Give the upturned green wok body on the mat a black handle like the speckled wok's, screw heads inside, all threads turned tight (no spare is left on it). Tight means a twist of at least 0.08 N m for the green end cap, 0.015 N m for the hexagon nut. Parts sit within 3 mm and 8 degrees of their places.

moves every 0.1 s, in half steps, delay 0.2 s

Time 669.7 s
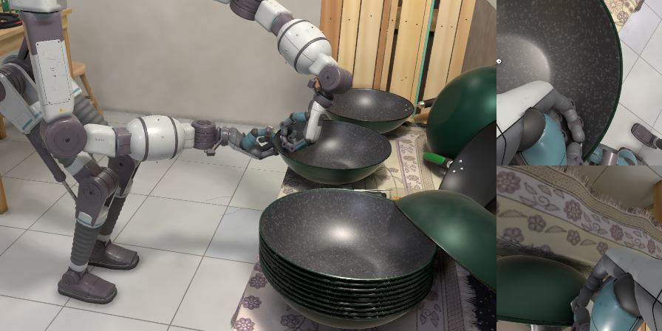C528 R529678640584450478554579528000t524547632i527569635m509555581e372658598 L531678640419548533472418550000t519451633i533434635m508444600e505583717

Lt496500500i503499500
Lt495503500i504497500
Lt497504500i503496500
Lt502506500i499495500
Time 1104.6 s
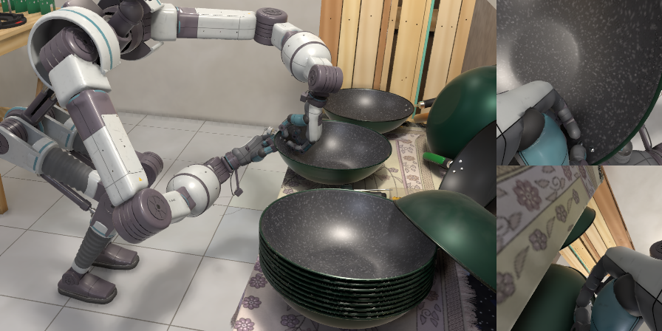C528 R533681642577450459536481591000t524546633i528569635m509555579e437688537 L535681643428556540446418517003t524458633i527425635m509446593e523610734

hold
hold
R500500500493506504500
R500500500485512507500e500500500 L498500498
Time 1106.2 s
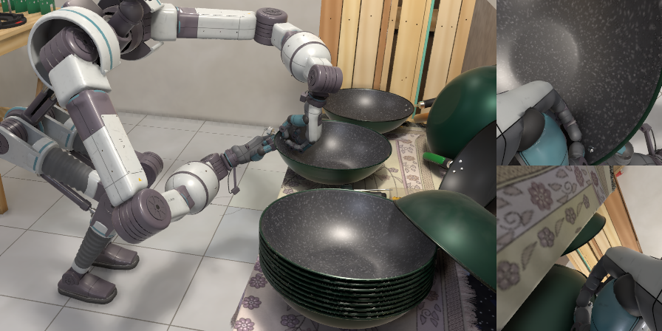C528 R533681642576450460544494590000t524546633i528569635m509555579e436688537 L535681642428556540446418517000t524453633i527431636m509446593e523610734

Lt501500500i501502499
Lt501499499i501505498m500500498
Lt501497498i501507497m500501496
hold
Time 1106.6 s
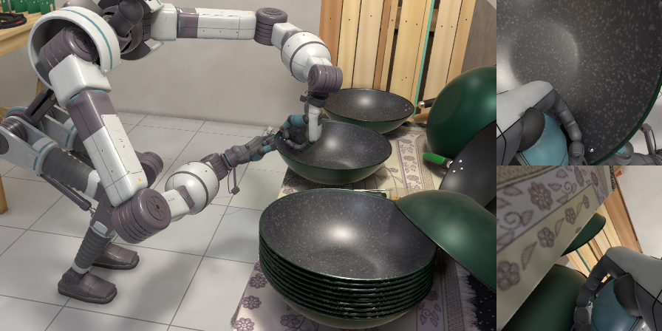C528 R533681642576450460544494590000t524546633i528569635m509555579e436688537 L535681642428556540446418517000t524453633i528430636m509446592e523610734

Lt501495497i501507497m500500496
Lm500500496
Lm500500496
Lm500500496
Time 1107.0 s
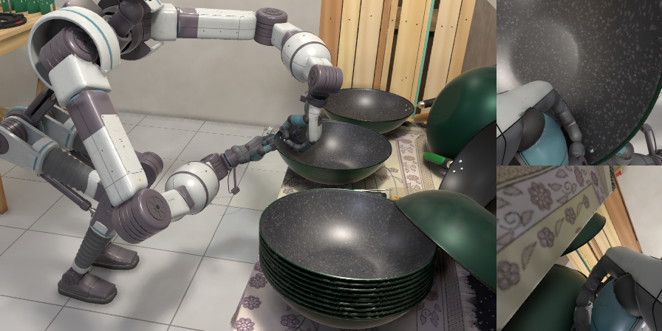C528 R533681642576450460544494590000t524546633i528569635m509555579e436688537 L535681642428556540446418517000t524453633i527431636m509446587e523610734

hold
Lm500500496
hold
Lm500500497
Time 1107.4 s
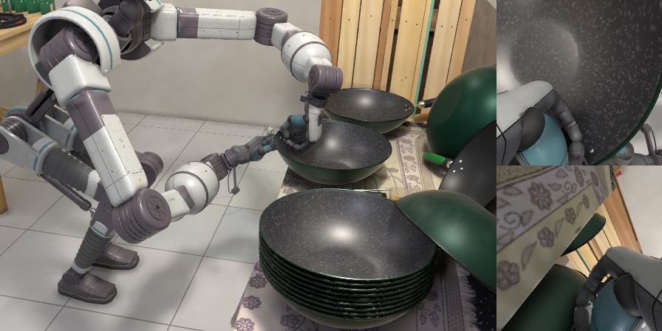C528 R533681642576450460544494590000t524546633i528569635m509555579e436688537 L535681642428556540446418517000t524453633i527431636m509446583e523610734

R502500500 Lm500499498
Lt501494498i501505498m500500501
Lt500502499i501498499m500500503
Lt500505500i501495500m500501505
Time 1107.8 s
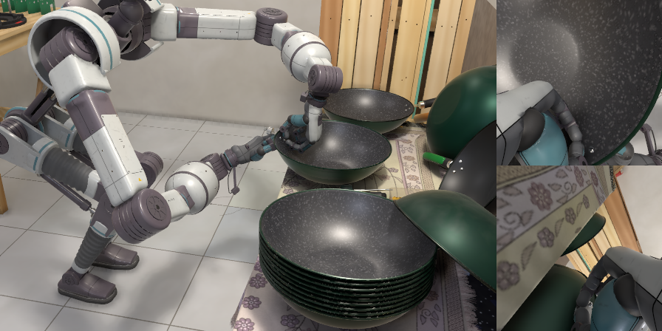C528 R533681642576450460544494590000t524546633i528569635m509555579e436688537 L535681642428556540446418517000t524453633i527431636m509446580e523610734

Lm500500504
Li499497501m500500504
hold
Lt501501500m500500502
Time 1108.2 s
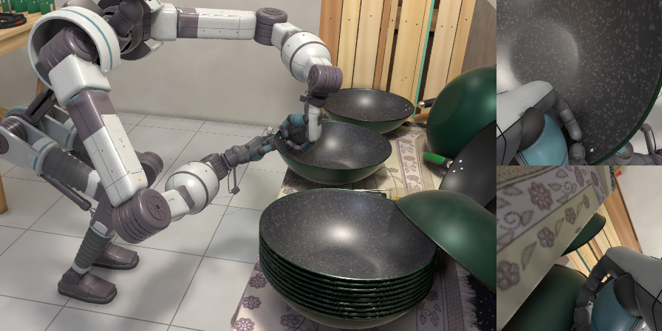C528 R533681642576450460544494590000t524546633i528569635m509555579e436688537 L534681642428556540446418518000t524457633i528427636m509446586e523610734

Lt501498500i499501500m500500502
Lt501494499i500505499
Lt501490498i501509498
Lt500490498i502509498m500500501
hold
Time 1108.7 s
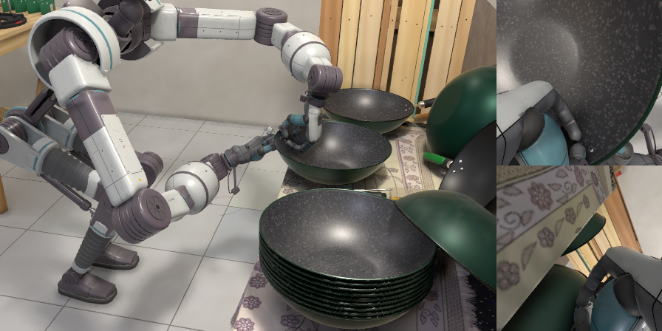C528 R533681642576450460544494590000t524546633i528569635m509555579e436688537 L534681642428556540446418518000t525454632i527430635m509446588e523610734

Lt498496499m500500501
Li501506497
Rt502506498m500501500 Lt497497498i502507497
Lt497496498
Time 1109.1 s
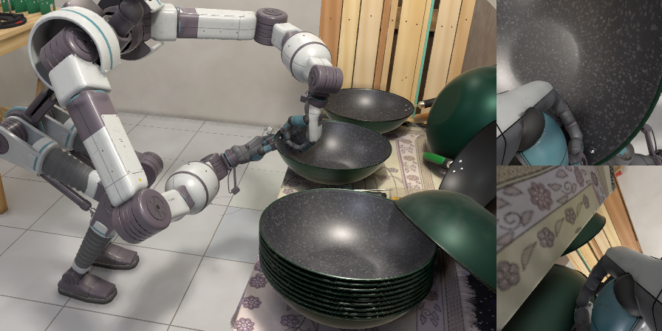C528 R533681642576450460544494590000t523546633i527569635m509555579e436688537 L535681642428556540446418517000t524448631i528432636m509446589e523611734

Lt497495499i503508497m500500501
Lt498495499
Lt499495499i501508497
Lt496502501i502502500
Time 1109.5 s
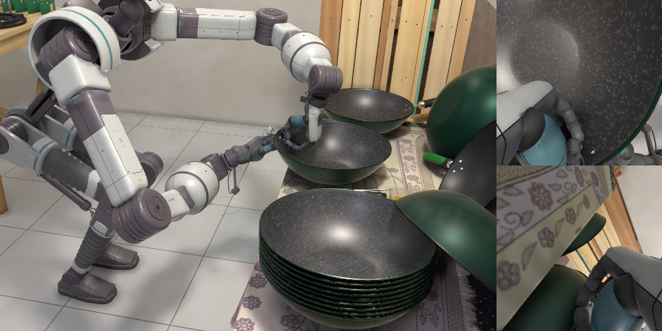C528 R533681642576450460544494590000t524546633i527569635m509556579e436688537 L535681642428556540446418517000t520446631i532434636m509446590e523611734

Lt494504501i503500500
Lt492505501i504498500
Lt495505501i503497500
Lt501507501i499494500
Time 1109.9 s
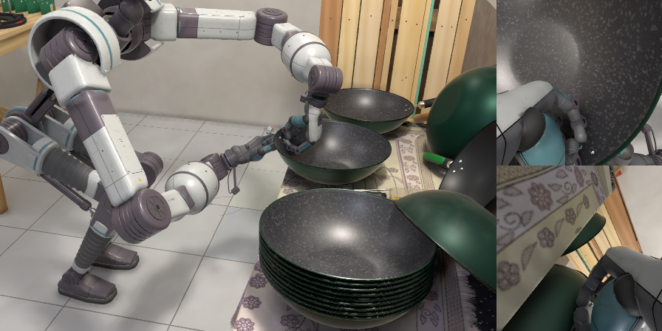C528 R533681642577450460544494590000t524546633i527569635m509556579e436688537 L534681642428556540446418517000t516447632i535435636m509446590e523610734

Lt508508501i494493500
Lt511507501i490494500
Lt509504500i492498500
Lt506498499i496503499
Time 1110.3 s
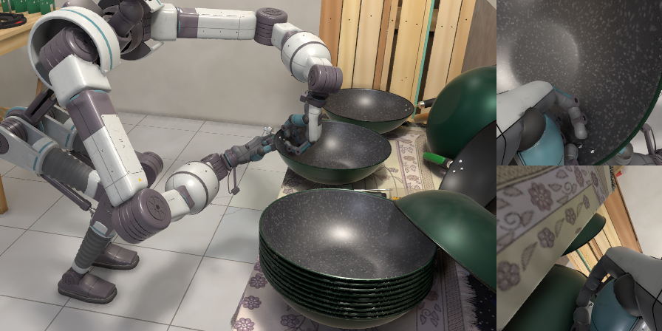C528 R533681642576450460544494590000t524546633i528569635m509556579e436688537 L534681642428556540446418517000t520455633i531427636m509446590e523610734

Lt503492498i500508498
Lt502490497i501510497
Lt499492498
L500500500
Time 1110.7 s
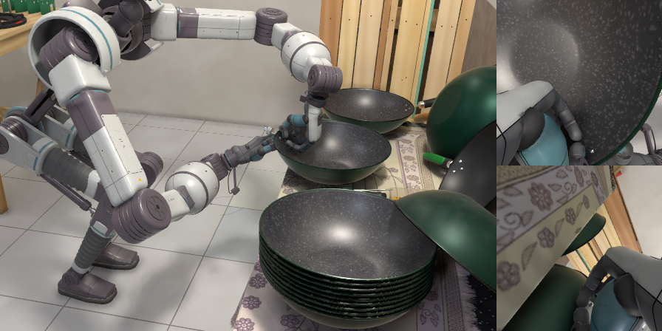C528 R533681642576450460544494590000t524546633i528569635m509556579e436688537 L534681642428556540446418517000t526450631i528432635m509446590e523610734

Lt498497499i501505498
Lt498496499i502506498
Lt498496499i503506498
Lt497495499
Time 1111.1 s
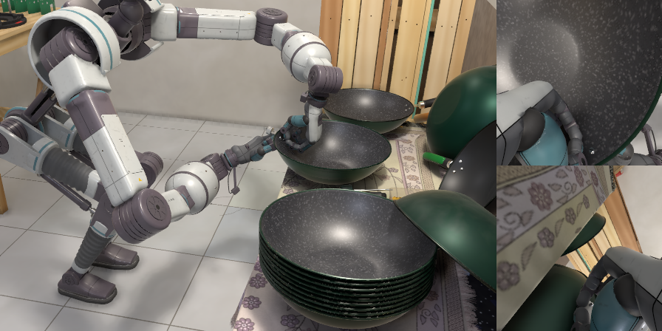C528 R533681642576450460544494590000t524546633i528569635m509556579e436688537 L535681642428556540446418517000t524448631i528433635m509446590e523611734

Li502507498
Lt498495499
Li501507497
Lt495503501i503500500
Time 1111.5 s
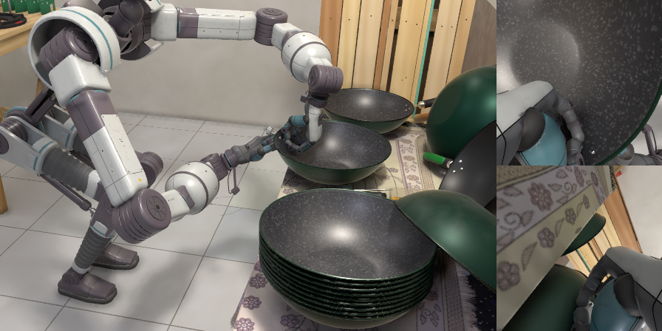C528 R533681642576450460544494590000t524546633i527569635m509556579e436688537 L535681642428556540446418517000t520446632i532434636m509446590e523611734

Lt493505501i505498500
Lt494506501i504496500
Lt499506500i501495500
Lt505507500i495494500
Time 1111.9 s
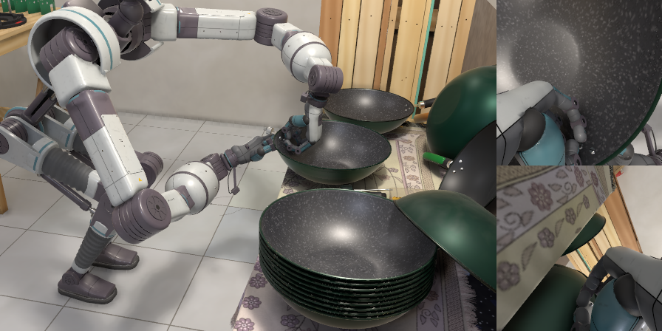C528 R533681642576450460544494590000t524546633i528569635m509556579e436688537 L534681642428556540446418517000t515449632i536434636m509446590e523610734

Lt509507500i491495500
Lt509505500i491496500
Lt506500500i495501500
Lt503494499i499506499
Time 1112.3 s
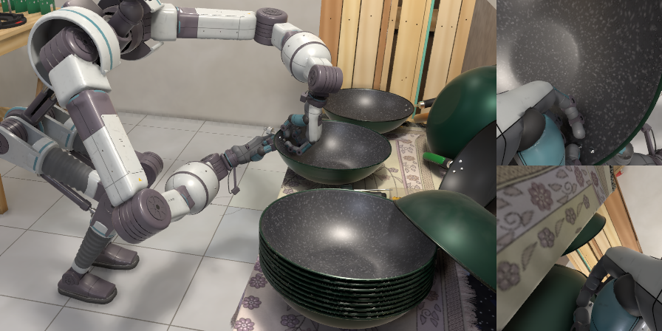C528 R533681642576450460544494590000t524546633i528569635m509556579e436688537 L534681642428556540446418517000t521456632i530427636m509446590e523610734

Lt502490498i501510498
Lt500491498i501509497
hold
hold
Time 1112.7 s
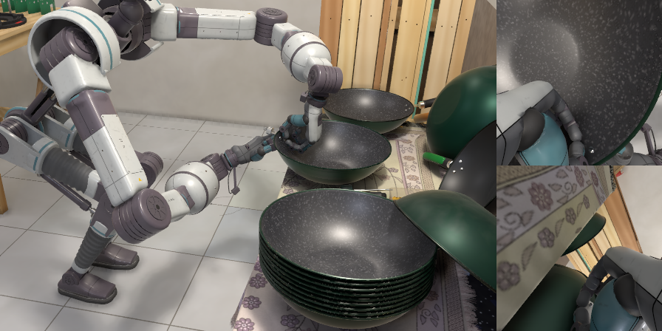C528 R533681642576450460544494590000t524546633i528569635m509556579e436688537 L535681642428556540446418517000t525450631i527432636m509446590e523611734

hold
Lt499497499
Li501506498
Li502506498
hold
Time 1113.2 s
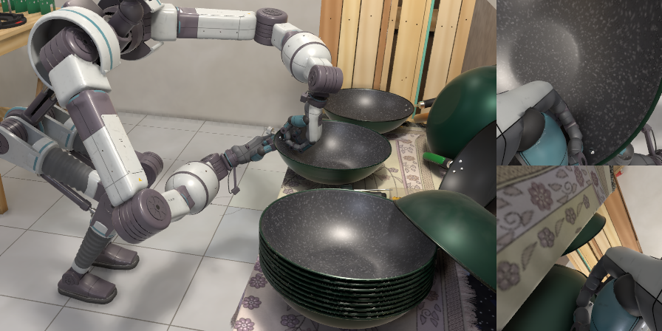C528 R533681642576450460544494590000t524546633i528569635m509556579e436688537 L535681642428556540446418517000t524448631i527432636m509446590e523611734

Lt499497499
Lt498504501i500499500
Lt497507501i501496500
Lt497509501i501494500
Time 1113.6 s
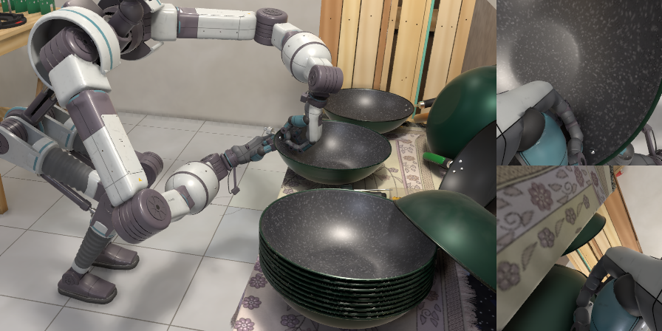C528 R533681642576450460544494590000t524546633i528569635m509556579e436688537 L535681642428556540446418517000t523448631i529433636m509446590e523611734

Lt499506501
Lt501504500i499497500
Lt503502500i498498500
Lt503501500i497499500
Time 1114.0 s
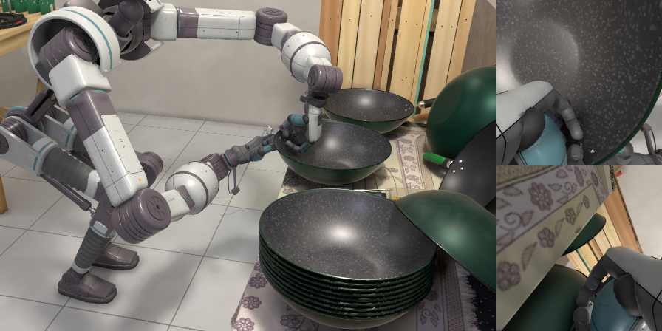C528 R533681642576450460544494590000t524546633i528569635m509556579e436688537 L534681642428556540446418517000t521457633i530427636m509446590e523610734

Lt503499500i498501500
Lt502495499i499505499
Lt502491498i501509498
Lt501490498i501509498
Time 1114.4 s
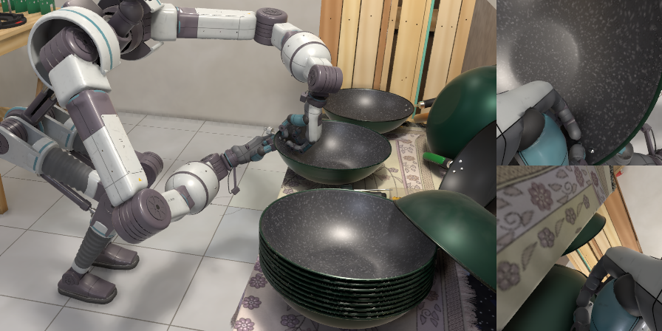C528 R533681642576450460544494590000t524546633i528569635m509556579e436688537 L534681642428556540446418517000t525455632i527429635m509446590e523611734

Lt499493498i501507498
Lt499496499
hold
hold
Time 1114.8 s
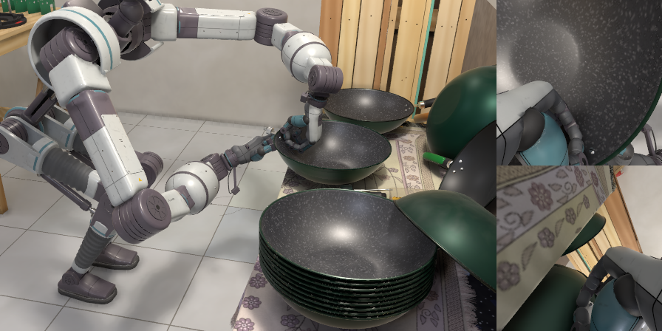C528 R533681642576450460544494590000t524546633i528569635m509556579e436688537 L535681642428556540446418517000t525449631i527433635m509446590e523611734

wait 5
Lt500500499i500502499
Lt500505501i500497500
Lt499509502i500494501
Li500494501
Lt499505501
hold
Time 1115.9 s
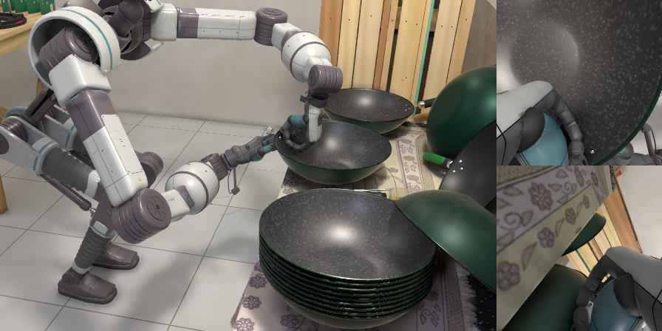C528 R533681642576450460544494590000t524546633i528569635m509556579e436688537 L534681643428556540446418517000t524454632i527429636m509446590e523610734

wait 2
Lm500500501
Li499499499m500499502
Lt501501500
Lt501496500i500504499
L498500500t501495500
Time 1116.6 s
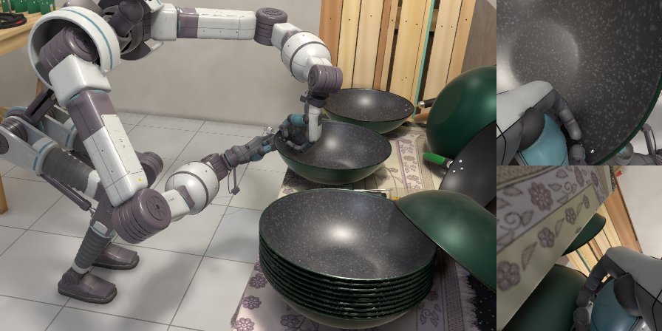C528 R533681642576450460544494590000t524546633i528569635m509556579e436688537 L534681642428556540446418518001t523458633i527426636m509446592e523611734

Li501505500
Lt500496500i501505500
L500500502t500502500i500499500
Lt500499499i500501499
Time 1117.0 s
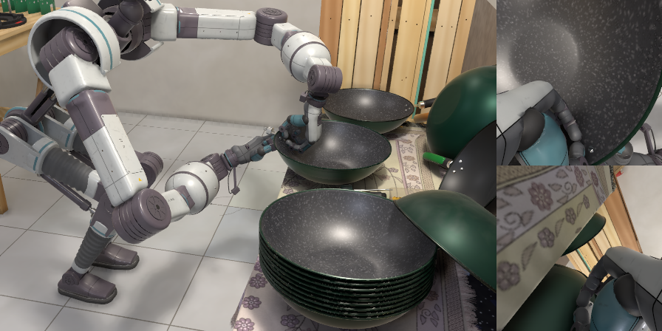C528 R533681642576450460544494590000t524546633i528569635m509556579e436688537 L534681643428556540446418517000t525454633i527430635m509445592e523611734

Lt500497498i500503498m500500496
Lt500495498i500505498
Li501505498
Lm500500496
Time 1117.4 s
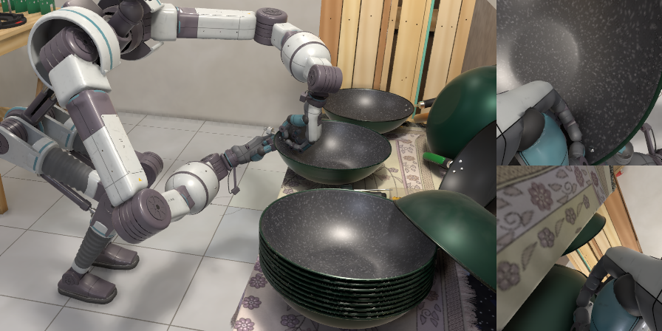C528 R533681642576450460544494590000t524546633i528569635m509556579e436688537 L534681643428556540446418517000t524454633i527430635m509445590e523611734

Lm500500496
Lm500500496
Lm500500496
hold
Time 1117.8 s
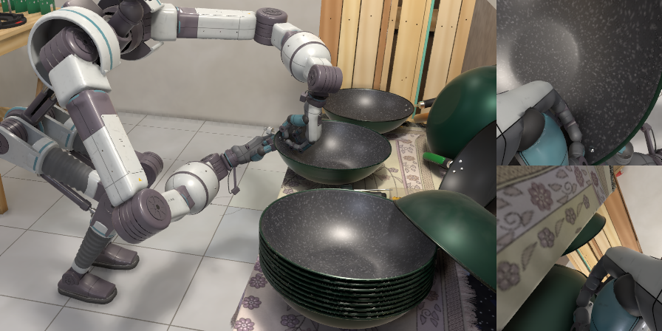C528 R533681642576450460544494590000t524546633i528569635m509556579e436688537 L534681643428556540446418517000t524454633i527431635m509445585e523611734

Lm500500496
Rt501503499i501496498
Rt500501500i500499500
Rt500499500i500501500 Lm500499498
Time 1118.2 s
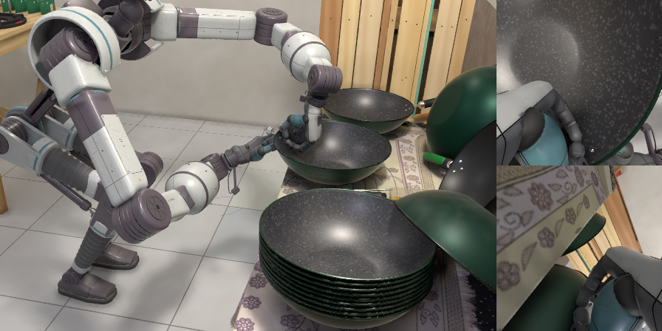C528 R533681642576450460544494590000t524546633i528569635m509556579e436688537 L534681643428556540446418517000t524454633i527431635m509445580e523611734

hold
Rt500498500i500502500
Rt500498500i500502500
Rt500495500i499505500
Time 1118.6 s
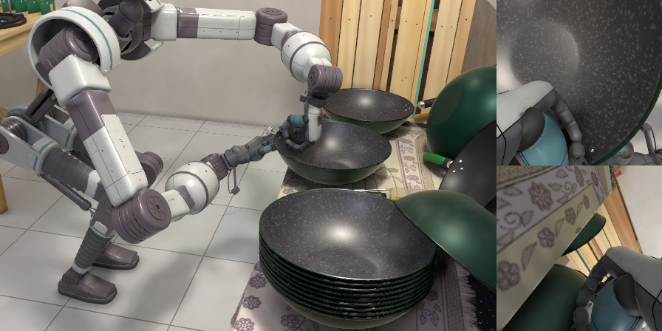C528 R533681642576450460544494590000t524545633i528569635m509556579e436688537 L534681643428556540446418517000t524454633i527431635m509444579e523611734

Rt500495500i499505500
Rt500495500
Ri500501500
hold
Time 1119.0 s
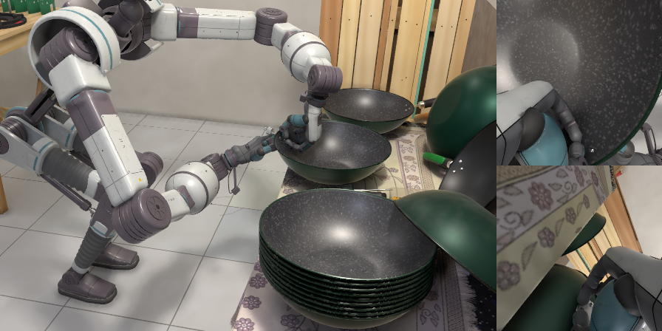C528 R533681642576450460544494590005t524540633i527575635m509556579e436688537 L534681643428556540446418517000t524454633i527431635m509444579e523611734

Rt500501500i500499500
R500500500499500496500
R500500500497500486500
R498500500497500484500t500502500
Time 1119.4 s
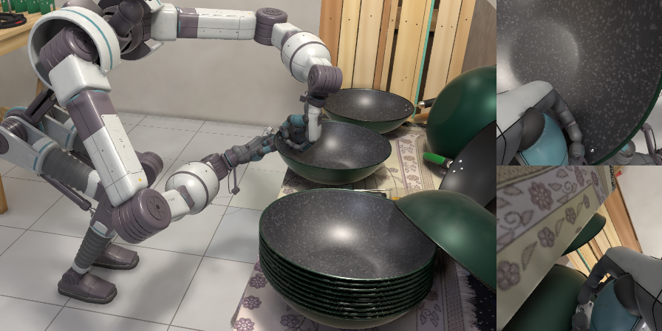C528 R533681642575448460543494590005t524540633i527574635m509556579e437688537 L534681643428556540446418517000t524454633i527431635m509444579e523611734

R498500500496500491500
R500500500i500500501
hold
hold
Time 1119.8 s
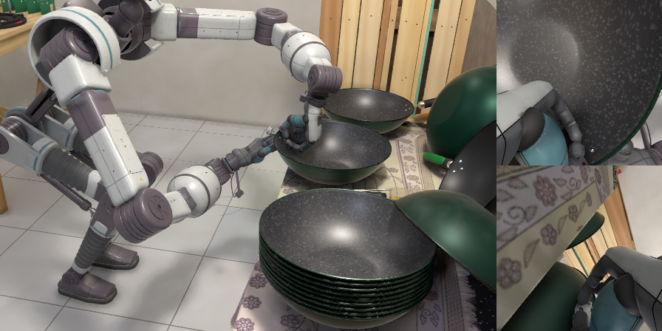C528 R532681642572442461543493590003t524541633i527574635m509556579e437688538 L534681643428556540446418517000t524454633i527431635m509444579e523611734

Rt500503500i500497500m500498514
Rt500505500i501495500
hold
Rt500504500i501495500
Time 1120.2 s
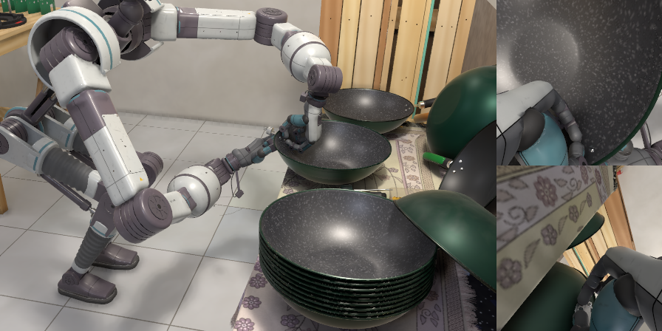C528 R532681642572442461543493590000t524544633i527571635m509554589e437688538 L534681643428556540446418517000t524454633i527431635m509444579e523611734

Rt500503500i500498500
Rt500500499i500499499
Rt500502498i500497498m500500497
Rm500499496
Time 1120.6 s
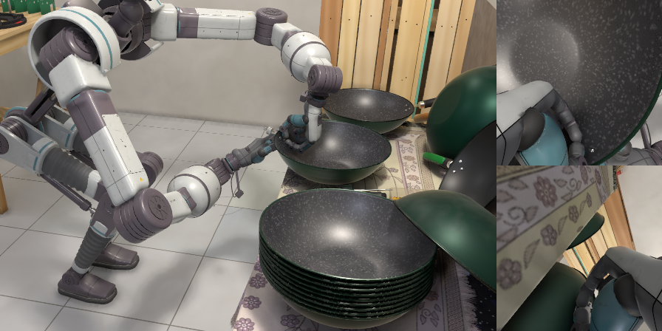C528 R532681642572442461543493590000t524546634i528569636m509554592e437688538 L534681643428556540446418517000t524454633i527431635m509444579e523611734

Rt500503499
Ri501496499m500500496
Rm500500496
Rm500500496
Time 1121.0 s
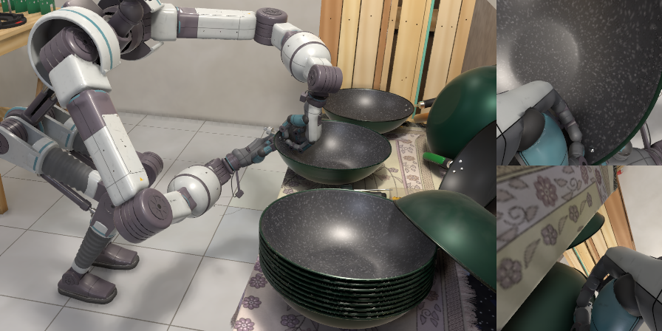C528 R532681642572442461543493590000t524546633i528569635m509554587e437688538 L534681643428556540446418517000t524454633i527431635m509444579e523611734

Rm500500496
hold
hold
Rm500501498
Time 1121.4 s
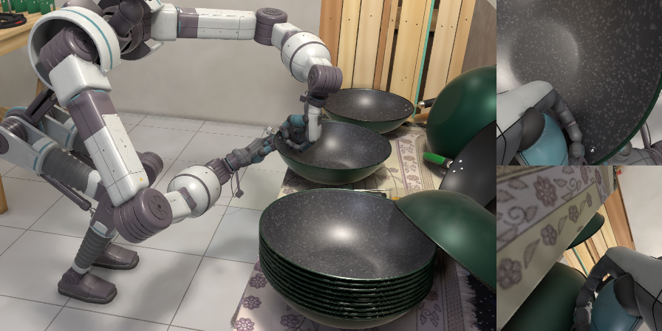C528 R532681642572442461543493590000t524546633i528568636m509554583e437688538 L534681643428556540446418517000t524454633i527431635m509444579e523611734

Lt502496498
hold
hold
hold
hold
